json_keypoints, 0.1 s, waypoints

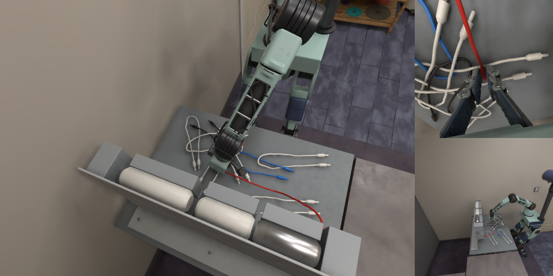R 566 -75 38, -2 -24 -97, 100 -9 0, 12. Base. Camera 858 149 948, -38 -30 -87, -40 90 -14
{"arm": {"points": [568.2, -45.6, 154.5, 550.0, -73.5, 38.1, 582.3, -76.3, 38.3]}, "base": [0.0, 0.0, 0.000]}

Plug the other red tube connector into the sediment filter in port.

{"arm": {"points": [570.5, -28.5, 202.6, 558.6, -56.8, 86.2, 578.5, -58.6, 86.3]}, "base": [-0.1, 0.1, 0.000]}
